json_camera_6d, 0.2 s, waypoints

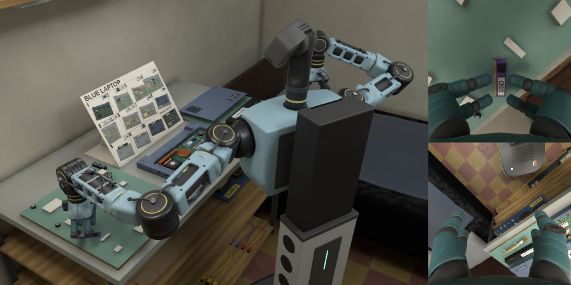R 368 -168 1576, 0 85 53, -95 16 -25, 112, tips 19 -66 131, 19 66 131, -19 66 131, -19 -66 131. L -386 269 1253, 1 84 54, 11 53 -84, 21, tips 19 19 109, 19 -18 109, -19 -18 109, -19 19 109. Base. Camera 1740, 0 -85 -53
{"right": {"position": [0.368, -0.168, 1.576], "rotation": [0.301, 0.507, -0.808, -0.954, 0.163, -0.253], "gripper": 0.112, "thumb": [0.019, -0.066, 0.131], "index": [0.019, 0.066, 0.131], "middle": [-0.019, 0.066, 0.131], "ring": [-0.019, -0.066, 0.131]}, "left": {"position": [-0.386, 0.269, 1.253], "rotation": [0.994, -0.065, 0.093, 0.114, 0.533, -0.838], "gripper": 0.021, "thumb": [0.019, 0.019, 0.109], "index": [0.019, -0.018, 0.109], "middle": [-0.019, -0.018, 0.109], "ring": [-0.019, 0.019, 0.109]}, "base": [0.000, 0.000, 0.000]}

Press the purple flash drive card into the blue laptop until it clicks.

{"right": {"position": [0.368, -0.168, 1.576], "rotation": [0.301, 0.506, -0.808, -0.954, 0.163, -0.253], "gripper": 0.112, "thumb": [0.019, -0.066, 0.131], "index": [0.019, 0.066, 0.131], "middle": [-0.019, 0.066, 0.131], "ring": [-0.019, -0.066, 0.131]}, "left": {"position": [-0.385, 0.271, 1.253], "rotation": [0.993, -0.063, 0.097, 0.115, 0.533, -0.838], "gripper": 0.021, "thumb": [0.019, 0.018, 0.109], "index": [0.019, -0.018, 0.109], "middle": [-0.019, -0.019, 0.109], "ring": [-0.019, 0.019, 0.109]}, "base": [0.000, 0.000, 0.000]}
